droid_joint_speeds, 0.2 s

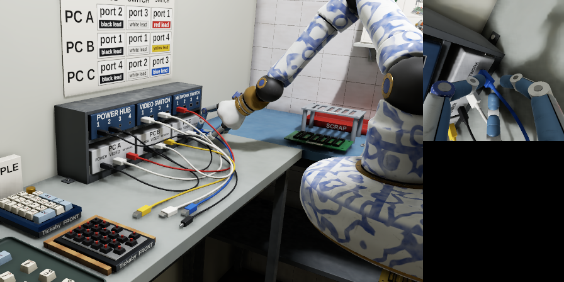R joints 58 54 39 114 -9 -20 143, 624 -173 34, 77 4 -64, -64 -3 -77, 25, tips 0 -22 147, 17 10 147, -17 10 147. Torso joints 511. Base. Camera -35 862 383, 50 -82 -29, -84 -54 6

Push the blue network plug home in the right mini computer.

[0.00, 0.00, 0.00, 0.00, 0.00, 0.00, 0.00, 0.87, 0.000, 0.000, 0.000, -0.019, -0.013, 0.000, 0.013, -0.007, 0.001, 0.000, 0.000, 0.000, 0.00]
